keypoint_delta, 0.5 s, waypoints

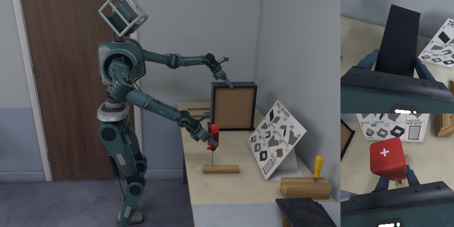R 198 655 1302, 68 68 27, 35 2 -93, 42. L 371 524 1842, 66 75 0, 1 -1 -100, 95. Base. Camera 829, 0 36 93, 100 1 0

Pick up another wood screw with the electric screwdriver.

R499466500502501490496501508 L500499499498503509499502490 B500500500
